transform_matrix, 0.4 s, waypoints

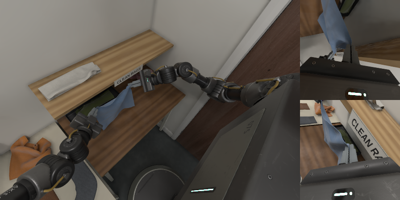R 579 -175 272, 64 58 -50, 76 -37 54, 2. L 577 54 270, 60 -71 -37, 76 36 53, 2. Camera 224 172 868, 30 -49 -82, -73 -67 13
right matrix: -0.133 0.758 0.639 0.579 0.725 -0.366 0.584 -0.175 0.676 0.541 -0.501 0.272; gripper: 0.002
left matrix: 0.243 0.763 0.599 0.577 0.606 0.362 -0.708 0.054 -0.757 0.535 -0.374 0.270; gripper: 0.002

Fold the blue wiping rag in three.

right matrix: -0.168 0.746 0.644 0.579 0.768 -0.310 0.560 -0.174 0.618 0.589 -0.521 0.272; gripper: 0.000
left matrix: 0.291 0.754 0.589 0.577 0.637 0.307 -0.707 0.055 -0.714 0.581 -0.391 0.270; gripper: 0.000
